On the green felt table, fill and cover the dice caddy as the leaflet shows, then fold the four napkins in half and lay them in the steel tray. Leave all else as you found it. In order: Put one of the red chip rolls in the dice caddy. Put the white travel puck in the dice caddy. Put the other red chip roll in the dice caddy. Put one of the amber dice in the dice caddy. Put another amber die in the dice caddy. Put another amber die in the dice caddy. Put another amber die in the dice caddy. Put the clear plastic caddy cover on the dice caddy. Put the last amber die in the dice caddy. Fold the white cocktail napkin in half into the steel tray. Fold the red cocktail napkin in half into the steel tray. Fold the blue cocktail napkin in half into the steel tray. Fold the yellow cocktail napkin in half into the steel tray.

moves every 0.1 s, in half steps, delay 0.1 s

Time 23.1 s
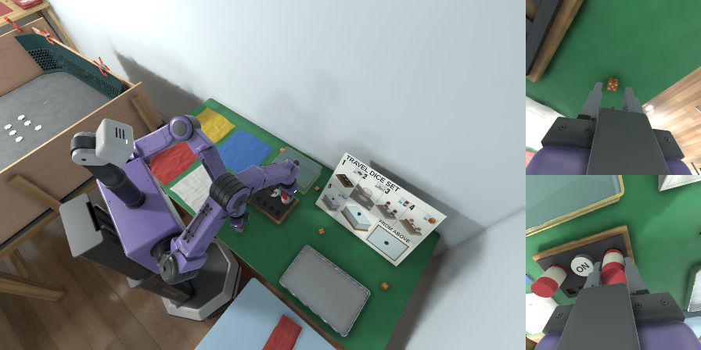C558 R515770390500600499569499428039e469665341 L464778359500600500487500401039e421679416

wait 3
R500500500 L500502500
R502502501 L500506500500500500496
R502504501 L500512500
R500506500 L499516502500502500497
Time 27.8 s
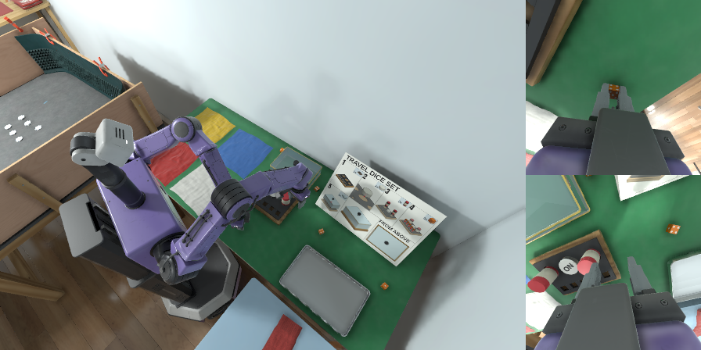C558 R527761378500600501562501421046e472661333 L465779361500600500486500401018e422680416

R566530436500530500497 L525468544500524500500e490504542
R568532437500532500500 L530480556500530500500
R568536437498532499500 L533488563498534499500
R564536440498528499500 L536490566498536499500
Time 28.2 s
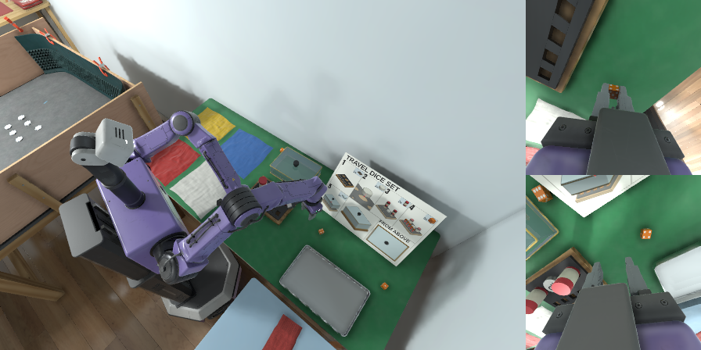C558 R539767367500600501546501411043e479666329 L469774369500600500471500404018e420680423

R558536446500524500497 L536492566500536500500
R549538454500518500500 L534492565500536500500e491526541
R540538463500512500500 L533494563500534500500e493528537
R527534474 L531500559500530500500
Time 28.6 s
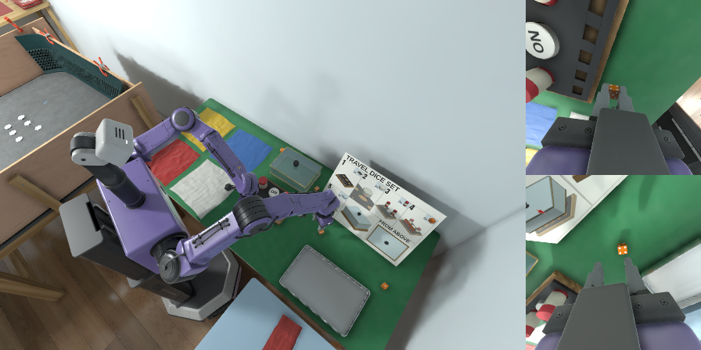C558 R550774357499600500532501405040e485673326 L476772381500600500450500413018e418683431

R517524482 L529508554500524500500
R508514491 L528516544500518500500
L526520535500512500500
L520518525
